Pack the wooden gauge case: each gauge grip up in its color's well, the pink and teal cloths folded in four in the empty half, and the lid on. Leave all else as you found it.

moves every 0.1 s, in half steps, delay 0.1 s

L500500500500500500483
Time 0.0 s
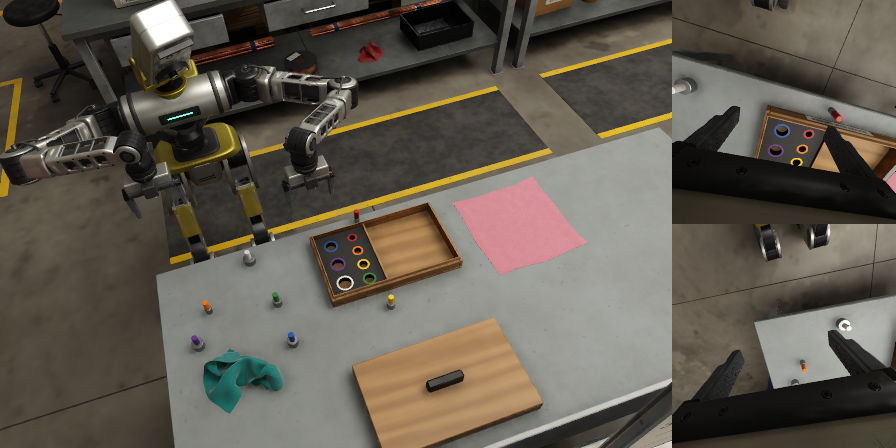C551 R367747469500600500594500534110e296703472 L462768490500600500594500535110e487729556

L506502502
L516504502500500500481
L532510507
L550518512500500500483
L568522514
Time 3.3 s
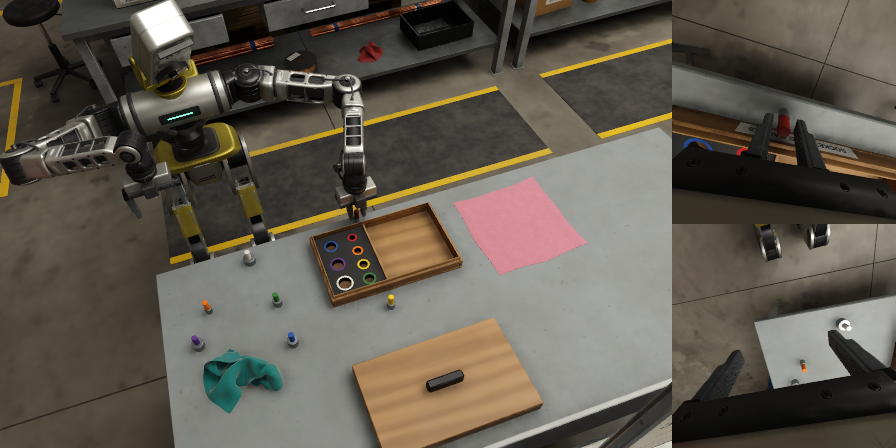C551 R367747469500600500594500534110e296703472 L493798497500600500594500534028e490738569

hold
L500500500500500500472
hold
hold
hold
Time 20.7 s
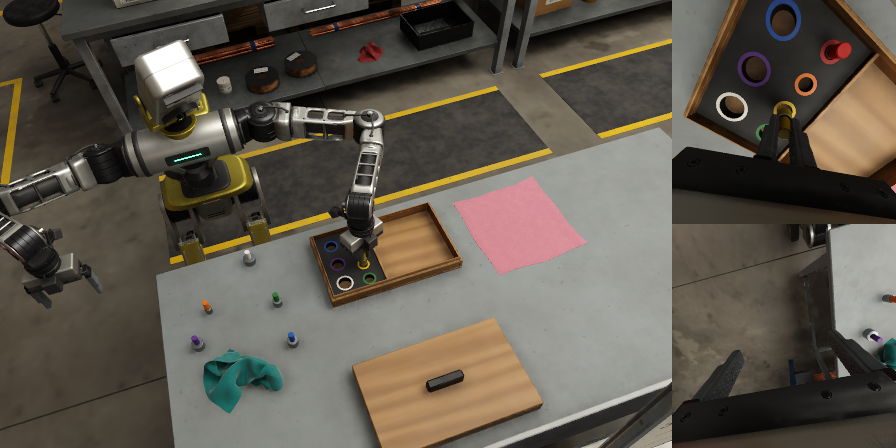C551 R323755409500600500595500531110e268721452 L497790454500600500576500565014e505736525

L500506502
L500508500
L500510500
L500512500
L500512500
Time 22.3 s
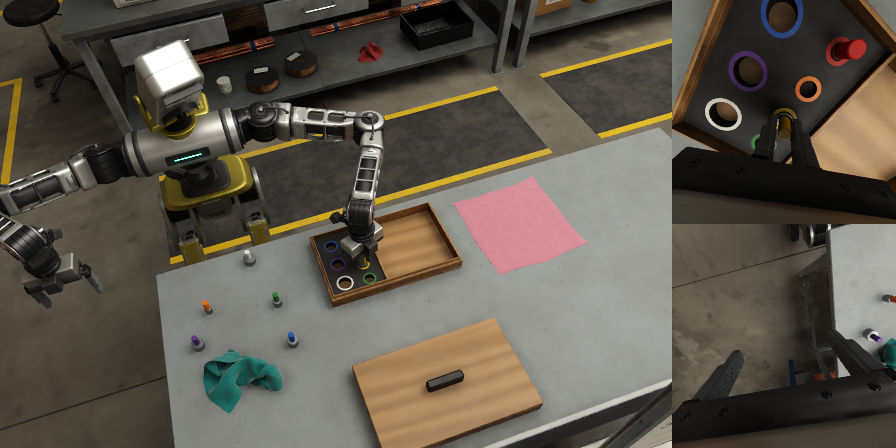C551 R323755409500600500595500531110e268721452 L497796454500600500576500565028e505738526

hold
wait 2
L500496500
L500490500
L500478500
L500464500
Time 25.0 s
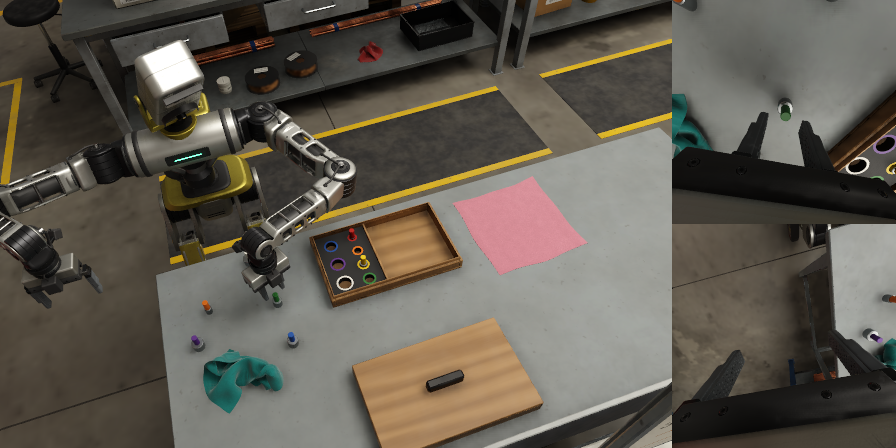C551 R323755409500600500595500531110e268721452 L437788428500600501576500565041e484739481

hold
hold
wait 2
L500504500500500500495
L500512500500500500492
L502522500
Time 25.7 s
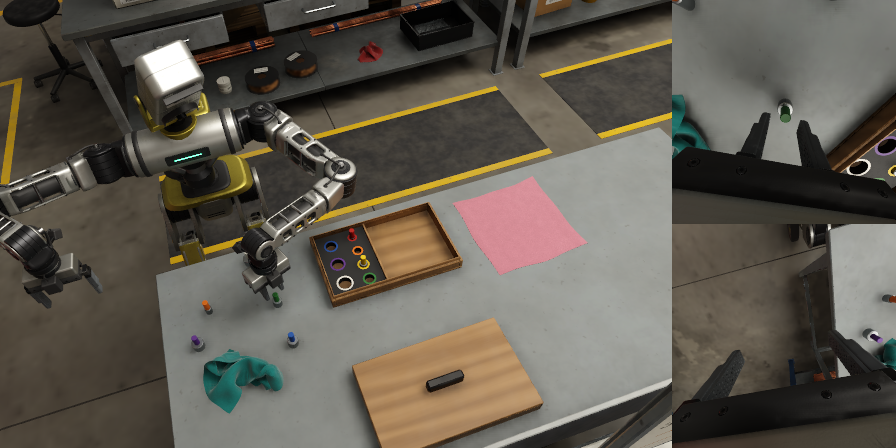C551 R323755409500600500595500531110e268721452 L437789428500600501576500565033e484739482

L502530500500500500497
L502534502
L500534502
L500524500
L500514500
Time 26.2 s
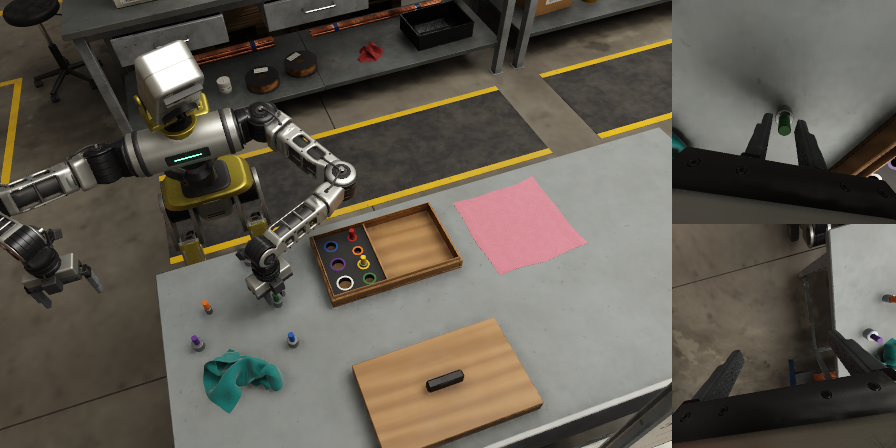C551 R323755409500600500595500531110e268721452 L437797428500600501576500565030e484743482

hold
hold
L500500500500500500470
hold
hold
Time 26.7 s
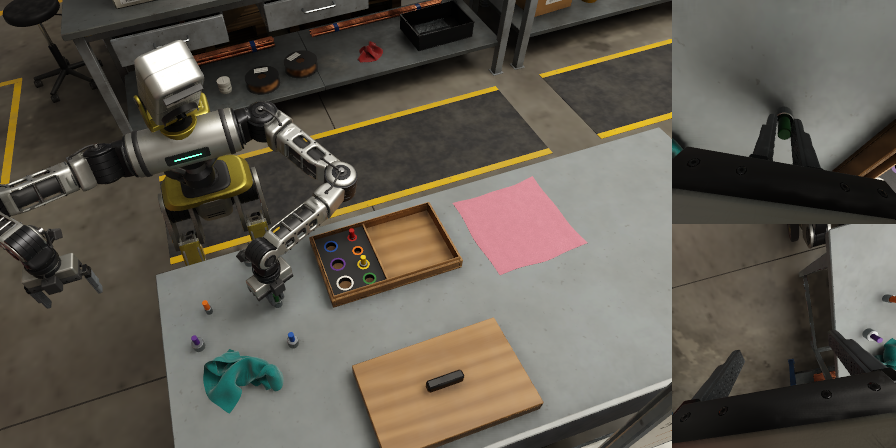C551 R323755409500600500595500531110e268721452 L437798428500600501576500565014e484744482

hold
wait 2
L500494500e502490500
L500484500
L500468500
L500454500
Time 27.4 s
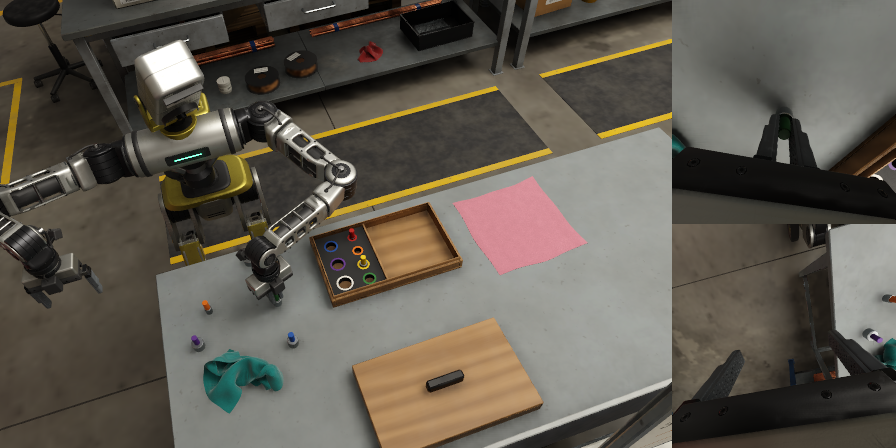C551 R323755409500600500595500531110e268721452 L437796428500600501576500565014e484742482

L500438500
L506428500
L528430505
L554442512
L577468518
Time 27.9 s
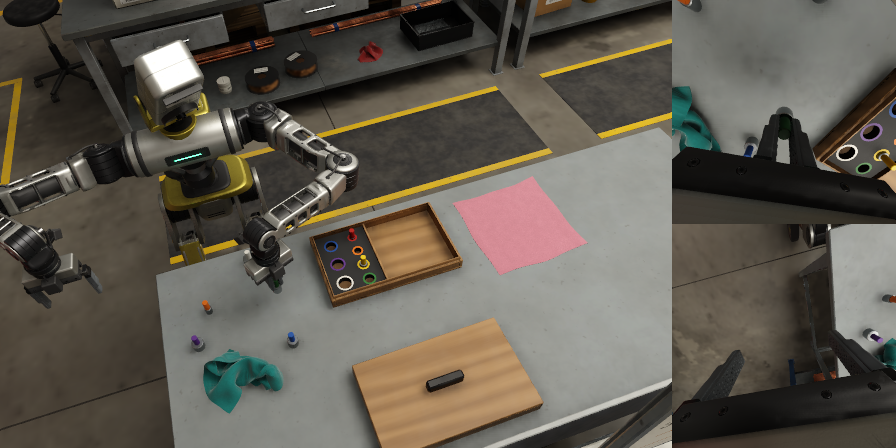C551 R323755409500600500595500531110e268721452 L441779429500600500576500565014e486735483

L589490521
L591498521
L591500519
L591500519
L593500521
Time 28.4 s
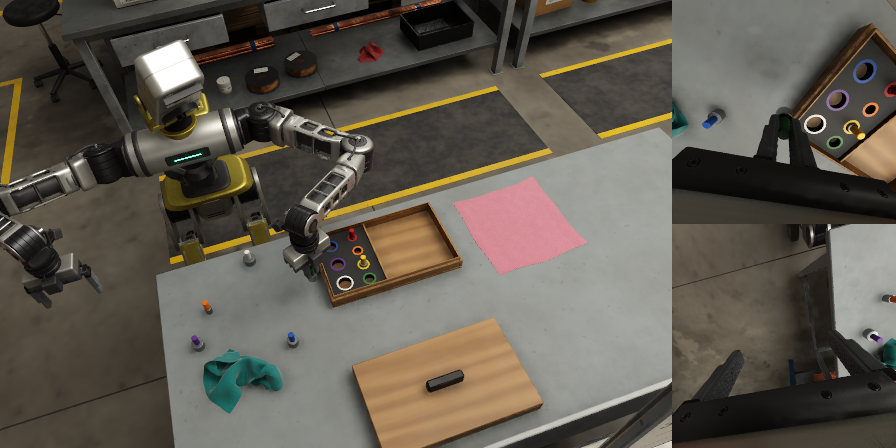C551 R323755409500600500595500531110e268721452 L466776434499600501576500565014e496733497

L593500521
L591500521
L591500519
L587506519
L572526516
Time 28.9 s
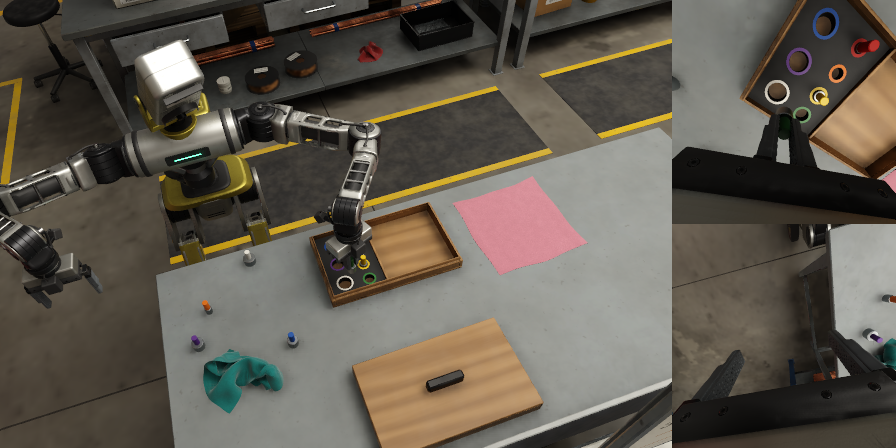C551 R323755409500600500595500531110e268721452 L491776440499600501576500565014e501733509

L550544512
L526550505
L508546502
L500534500
L498520500
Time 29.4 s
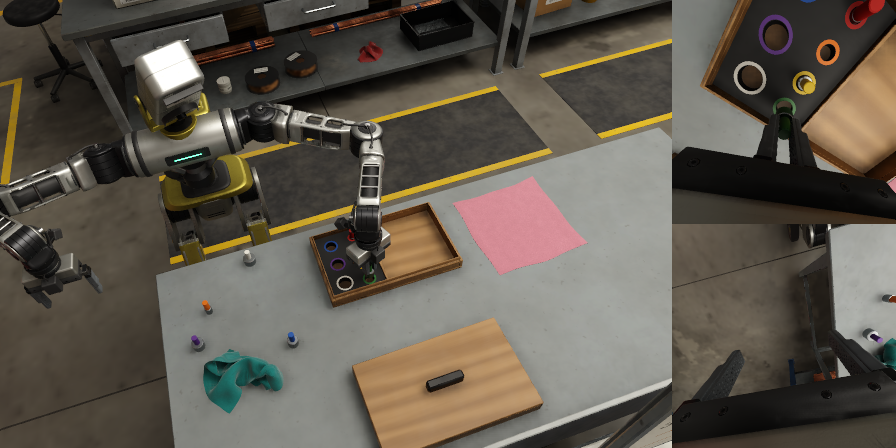C551 R323755409500600500595500530110e268721452 L501788442500600501576500565014e502736513

L498508500
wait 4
L500498500
hold
hold
hold
L500500502
L500504502
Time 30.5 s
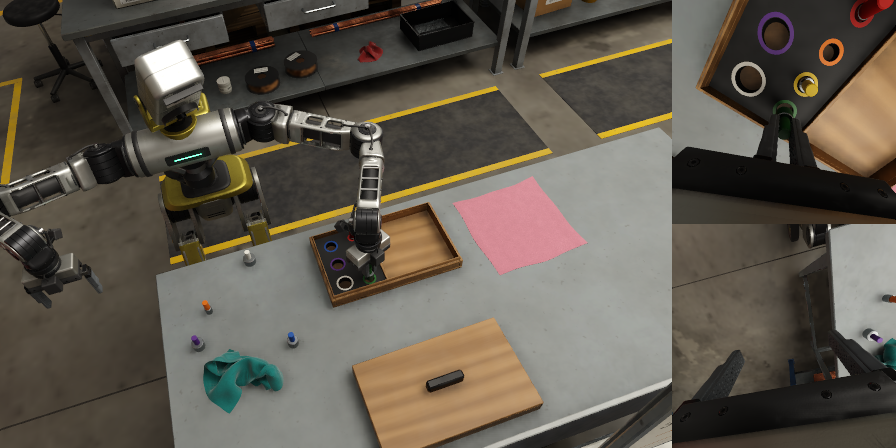C551 R323755409500600500595500531110e268721452 L500790442500600501576500565014e502737514

L500508502
L500510500
L500510500
L500510500
L500510502
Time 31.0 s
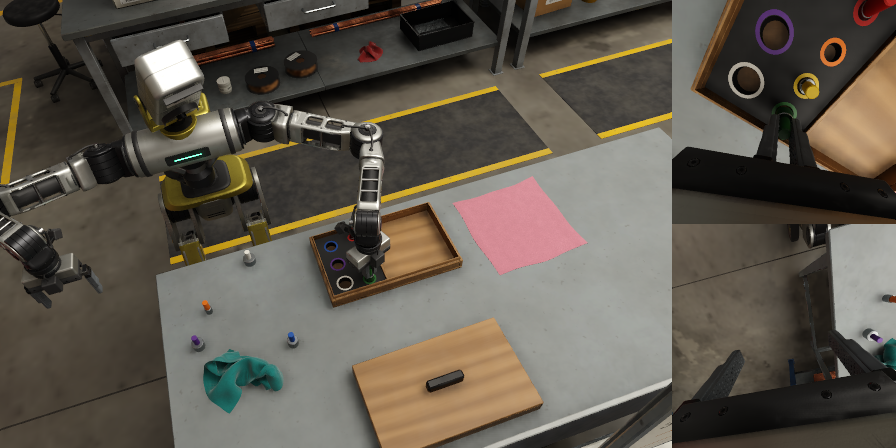C551 R323755409500600500595500531110e268721452 L500792442500600501576500565014e502738514

L498512500
L500512500e500498500
L500510500e500498500
L500508500e500500500
L500508500e500502500
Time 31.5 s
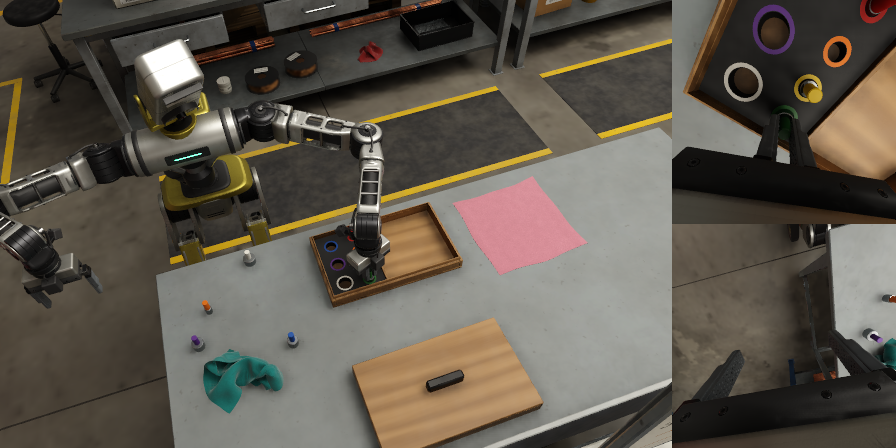C551 R323755409500600500595500531110e268720452 L500795442500600501576500565014e502738514

L500504500e500502500
Le500500500
hold
hold
L500500500500500500514
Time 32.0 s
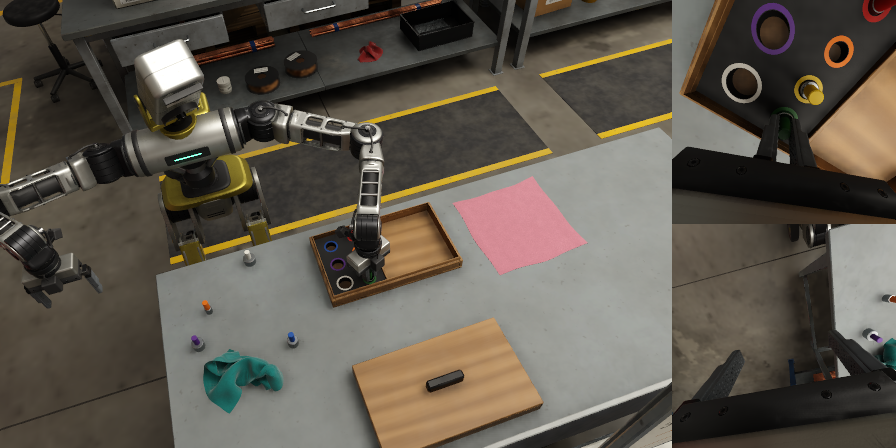C551 R323755409500600500595500531110e268721452 L500796442500600501576500565014e502738514

hold
hold
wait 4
L500494500
L500484500
L500470500
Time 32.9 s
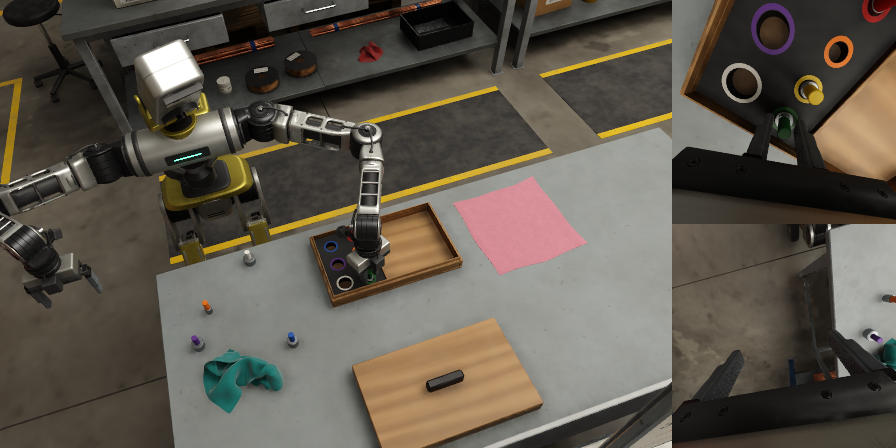C551 R323755409500600500595500531110e268721452 L500796442500600501576500565028e502738514

L498456498
L492442492498502500500
L481436483
L457454465500500498500
L436480446
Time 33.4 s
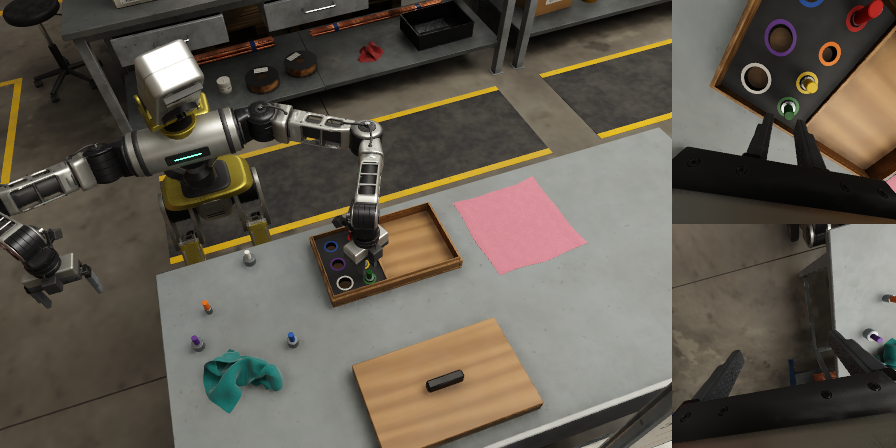C551 R323755409500600500595500531110e268721452 L498783441500600499577501564028e502735512

L428494438
L428498438500500500504
L428500438
L426502436500500500504
L426500436
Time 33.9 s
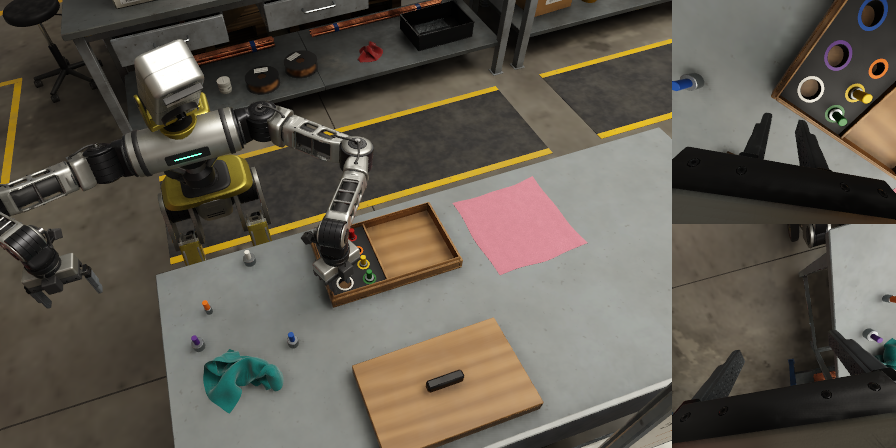C551 R323755409500600500595500531110e268721452 L479780424501600500577500564032e494734494

L428500438498500500503
L428500438
L428502438
L432506442
L442514450
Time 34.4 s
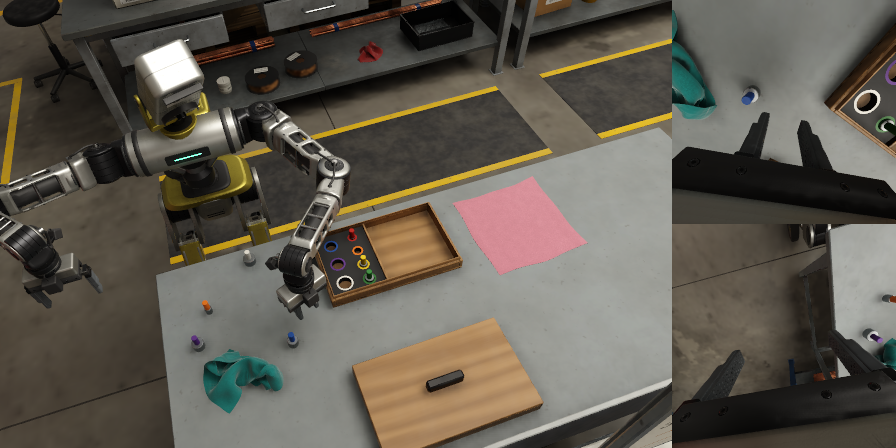C551 R323755409500600500595500531110e268721452 L459780407500600500576500564038e478733476

L459526465
L477534479500500500503
L490530492
L498520498
L502510500
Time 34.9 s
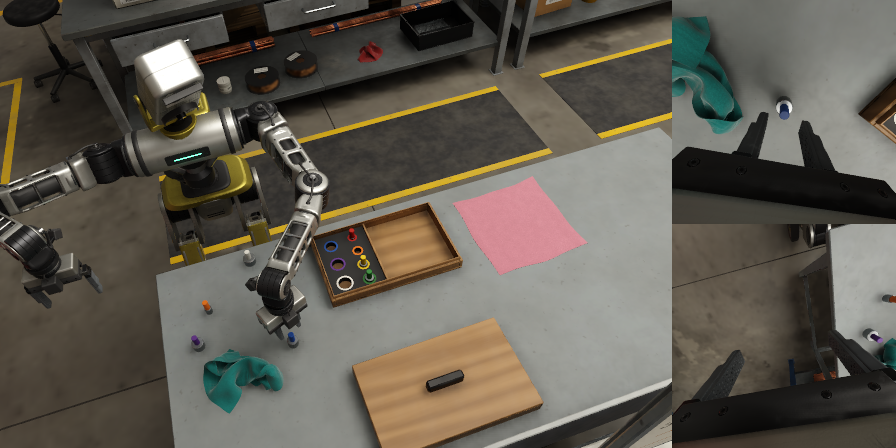C551 R323755409500600500595500531110e268721452 L449787399501600500576499564041e467736468

hold
L500500500
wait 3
L500504500500500500495
L500510500500500500492
L500522500
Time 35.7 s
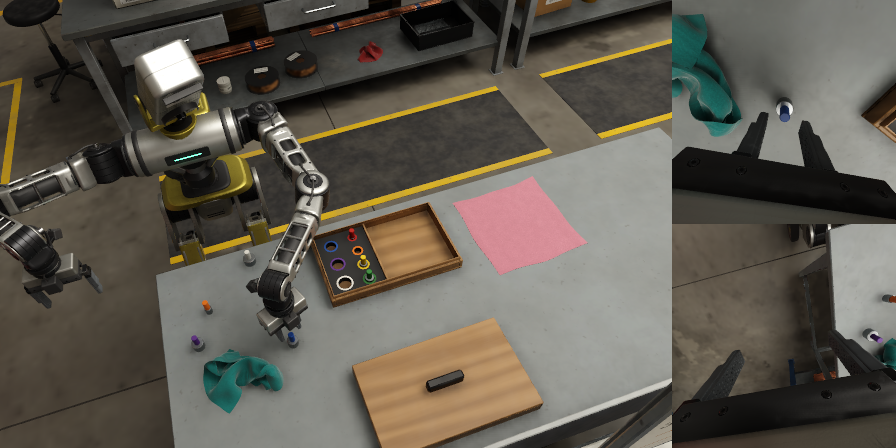C551 R323755409500600500595500531110e268721452 L449788398501600500576500564040e467736468

L500532500500500500497
L502536500
L502532500
L500524500
L500516500
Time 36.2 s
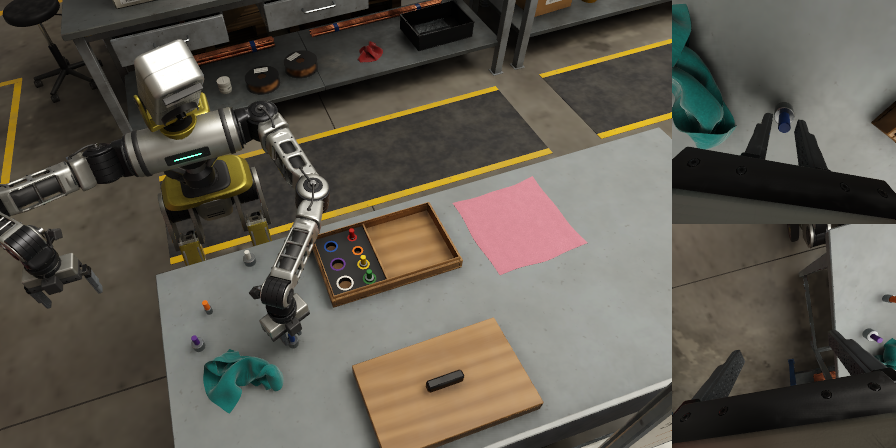C551 R323755409500600500595500531110e268721452 L449796398501600500576500565030e466740468

hold
L500502500
L500500500498500500470
hold
hold
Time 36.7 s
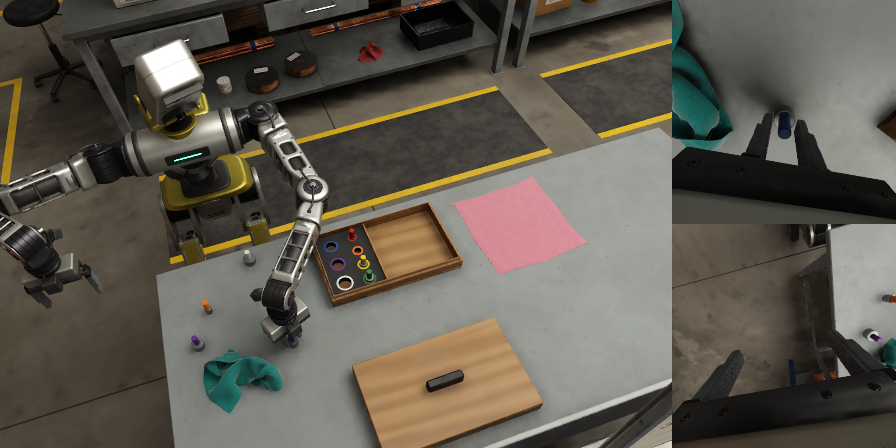C551 R323755409500600500595500531110e268721452 L449798398501600500576500564016e467741469

hold
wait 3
L500492500
L500484500
L500468500
L500454500
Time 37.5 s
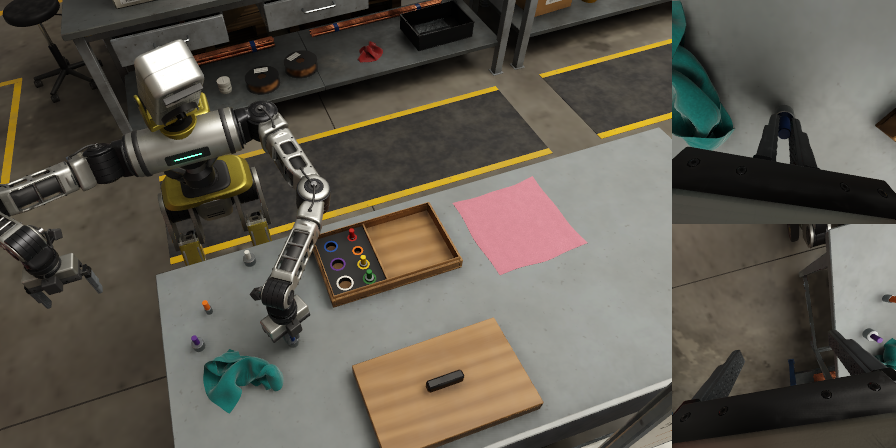C551 R323755409500600500595500531110e268721452 L449797399501600499576500565014e467740469

L500438500
L500426506
L507430530
L518444555
L526468575502500502500
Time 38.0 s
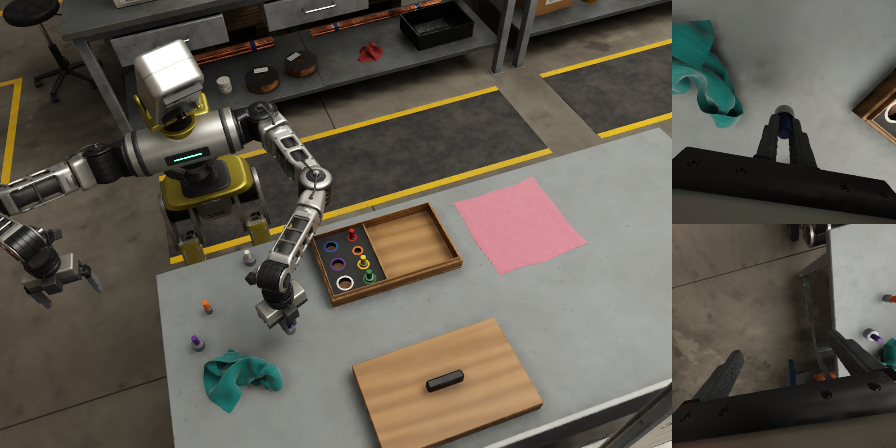C551 R323755409500600500595500531110e268721452 L450780401501600499576500564014e471733470

L529490587
L529500591
L531502593
L529502593
L529502591
